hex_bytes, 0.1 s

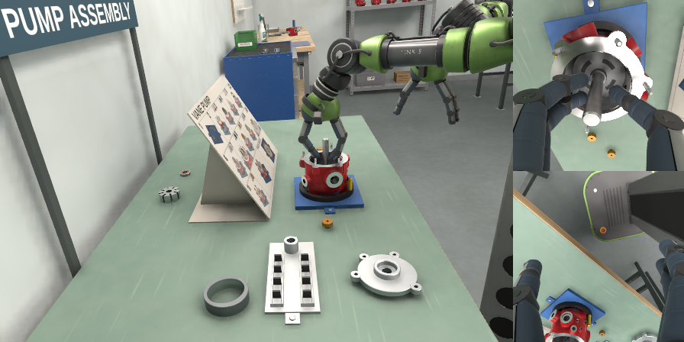R 417 317 978, 0 100 0, 71 0 -71, 126, tips 0 -75 146, 12 74 147, -12 74 147. L 135 361 864, 6 100 -1, -95 6 32, 22, tips 0 20 145, 12 -19 146, -12 -19 146. Base. Camera 1319, -4 41 91, 100 9 0

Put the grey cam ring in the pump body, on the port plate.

800800800800800800000800800800800800800800800800800800800800800800CB580080080080080080080080D800800800800
